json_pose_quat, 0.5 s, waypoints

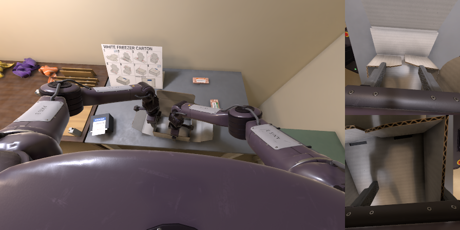R 409 11 14, 2 0 -100, -99 11 -2, 103. L 446 145 86, 1 1 -100, 100 -10 1, 68. Base. Camera 114 6 836, 45 4 -89, 9 -100 0
{"right": {"position": [0.409, 0.011, 0.014], "rotation": [0.006, -0.666, 0.746, -0.006], "gripper": 0.103}, "left": {"position": [0.446, 0.145, 0.086], "rotation": [0.002, 0.740, 0.673, 0.007], "gripper": 0.068}, "base": [0.000, 0.000, 0.000]}

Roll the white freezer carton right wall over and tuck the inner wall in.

{"right": {"position": [0.407, 0.010, 0.006], "rotation": [-0.007, -0.667, 0.745, 0.009], "gripper": 0.104}, "left": {"position": [0.445, 0.143, 0.077], "rotation": [0.002, 0.740, 0.673, 0.001]}}
